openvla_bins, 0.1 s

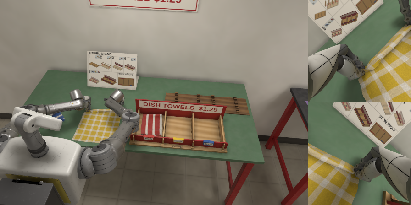R -272 47 1875, -3 79 62, 2 -62 79, 0, tips 17 40 134, 27 51 135, 7 51 134, -11 46 60. L -508 50 1869, -3 79 62, -16 61 -78, 0, tips 16 -37 135, 25 -52 135, 7 -51 135, -11 -46 60. Base. Camera 1363, 1 -72 -70

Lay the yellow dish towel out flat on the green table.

128 128 129 128 128 128 1 126 113 133 130 140 131 129 141 131 128 127 131 128 126 129 128 128 128 0 126 143 133 130 115 131 129 117 131 128 129 131 128 128 128
